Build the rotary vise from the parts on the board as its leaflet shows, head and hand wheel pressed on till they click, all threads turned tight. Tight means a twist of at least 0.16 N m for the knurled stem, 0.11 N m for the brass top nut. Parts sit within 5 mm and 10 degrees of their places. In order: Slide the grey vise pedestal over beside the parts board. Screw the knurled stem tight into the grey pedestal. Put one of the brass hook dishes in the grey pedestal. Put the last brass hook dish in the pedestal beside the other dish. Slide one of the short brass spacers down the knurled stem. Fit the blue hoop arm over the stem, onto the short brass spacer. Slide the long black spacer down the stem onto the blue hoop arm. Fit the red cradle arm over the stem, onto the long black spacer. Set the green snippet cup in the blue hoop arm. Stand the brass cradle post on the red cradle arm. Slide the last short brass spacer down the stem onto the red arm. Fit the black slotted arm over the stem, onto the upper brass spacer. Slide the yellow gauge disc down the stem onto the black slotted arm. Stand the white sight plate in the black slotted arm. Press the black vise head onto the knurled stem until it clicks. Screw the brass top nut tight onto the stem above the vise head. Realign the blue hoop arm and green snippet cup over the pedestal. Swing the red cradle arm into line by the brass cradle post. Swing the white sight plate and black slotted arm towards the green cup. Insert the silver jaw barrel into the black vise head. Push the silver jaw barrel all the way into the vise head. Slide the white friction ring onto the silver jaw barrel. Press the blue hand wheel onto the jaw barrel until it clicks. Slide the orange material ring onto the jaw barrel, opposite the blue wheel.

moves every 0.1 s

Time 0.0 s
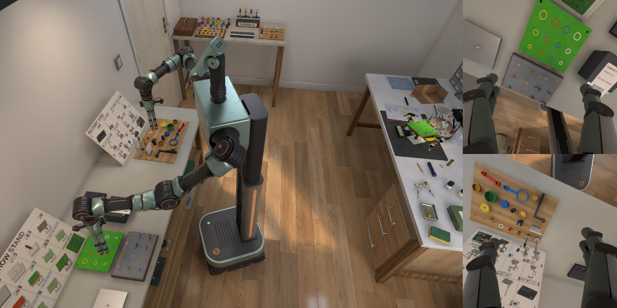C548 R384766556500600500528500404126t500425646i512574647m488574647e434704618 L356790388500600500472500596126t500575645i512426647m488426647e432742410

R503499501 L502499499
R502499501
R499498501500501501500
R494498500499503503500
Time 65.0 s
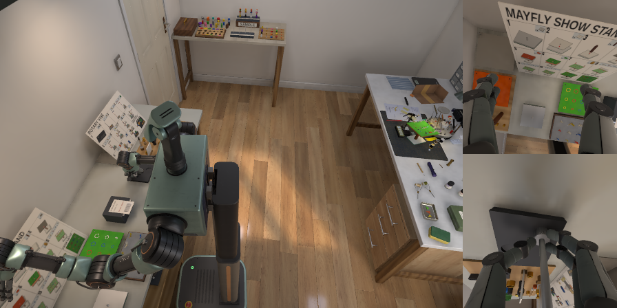C548 R353833507497595531400497500014t500486643i512518646m488515646e434770482 L301763337471596500501500600126t500575645i512426647m488426647e386749336

R497501499499554501500
R497501499500555501500t500520490i500480491
R497501500500554501500
R497500501499554501500t500519492i500481492m500484494
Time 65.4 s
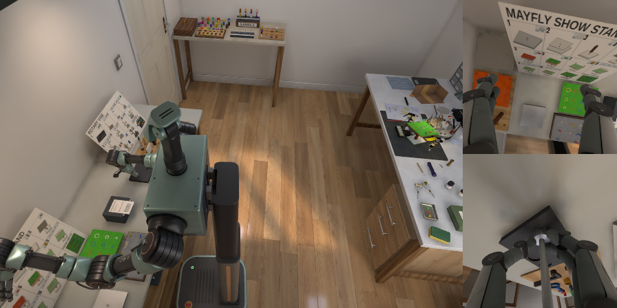C548 R353833506520595524431496573014t500486643i512518646m488515646e419767480 L301763337471596500501500600126t500575645i512426647m488426647e386749336

R498500501499553501500
R498501502500554501500
R499501502500554501500
R500501502500555501500m500485493
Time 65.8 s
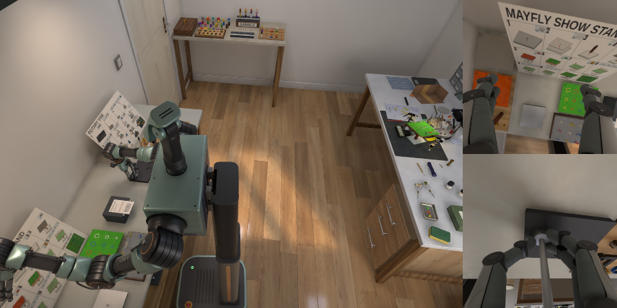C548 R352833506530595502504496600014t500485644i512518646m488515646e409760484 L301763337471596500501500600126t500575645i512426647m488426647e386749336

R500501503500555501500t500518492i500482492
R501501503499554501500t500517492
R502501502499554501500t500517493i500482493m500486494
R503501502500554500500
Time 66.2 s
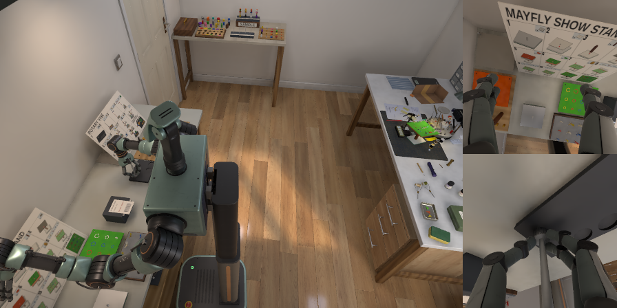C548 R352833507522596480576497565014t500485644i512518646m488516646e411757492 L301763337471596500501500600126t500575645i512426647m488426647e386749335

R503501502500554500500
R503501501500550501500
R504501500500540500500t500512495i500485494m500488495
R503502497499526500500i500490496m500489495
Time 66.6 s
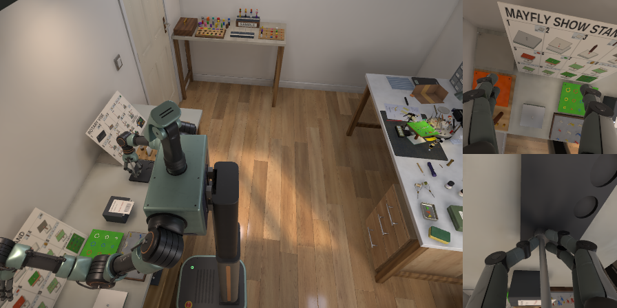C548 R352832508503596471600497501009t500490643i512516646m488516646e423758499 L301763337471596500501500600126t500575645i512426647m488426647e386749336

R501503497499512500500t500510495i500489496m500489495
Ri500490496
R500503497
Rt500509496m500489496
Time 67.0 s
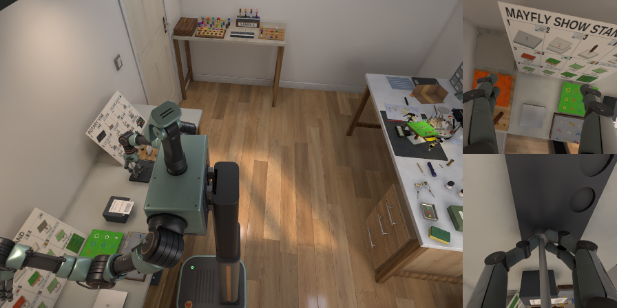C548 R352832508500596471600497492009t500490642i512516645m488516646e425758499 L301763337471596500501500600126t500575645i512426647m488426647e386749336

Rt500508496i500491497m500490496
Rt500499500i500497499m500497499
Rt500489502i500505501m500505500
Rt500485503i500508501m500509501
R501502497499501500500t500483504i500509502m500509501
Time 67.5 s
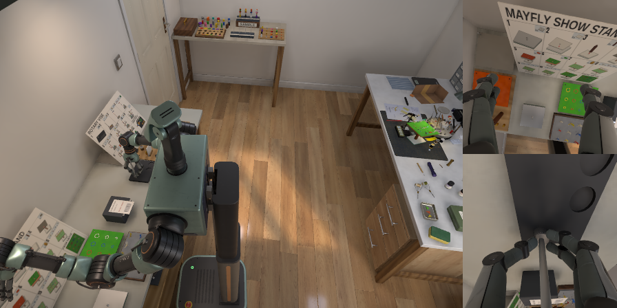C548 R352833508500596471600497491017t500485642i512519646m488519646e425758499 L301763337471596500501500600126t500575645i512426647m488426647e386749336

Rt500484504i500508502
Rt500495501i500503500m500502500
Rt500501500
Ri500499499
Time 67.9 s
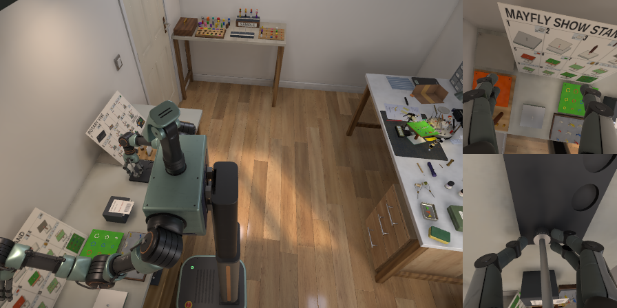C548 R352833508500595470600497491036t500472646i512525647m488524646e425759499 L300763337471596500501500600126t500575645i512426647m488426647e386749335

Ri500499500
hold
hold
R500495499
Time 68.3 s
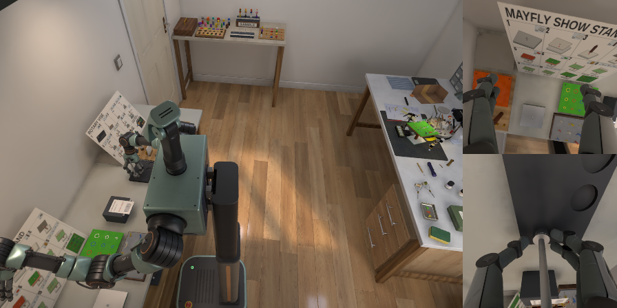C548 R352833508500595470600497491033t500474646i512525646m488524646e425759499 L301763337471596500501500600126t500575645i512426647m488426647e386749335

R501486499
R503480503501496503500
R505480510502487508500
R507482515502479513500
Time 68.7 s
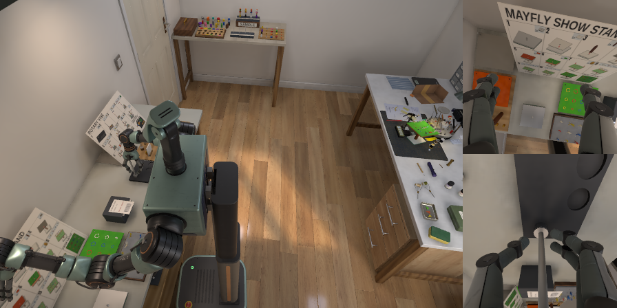C548 R353827510497596472600502499033t500474646i512525646m488524646e430757503 L301763337471596500501500600126t500575645i512426647m488426647e386749336

R507483517503473515500
R507484516504469514500
R507486514504468513500
R506487511504468511500
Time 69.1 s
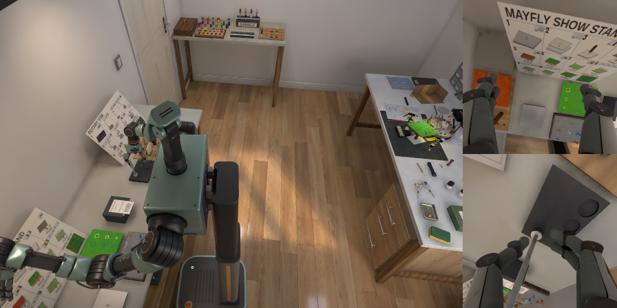C548 R355820517489596474588522543033t500474646i512525646m488524646e438751512 L301763337471596500501500600126t500575645i512426647m488426647e386749335

R506489509504467510500
R506491508505466509500
R506493506505466508500
R506493504505466508500
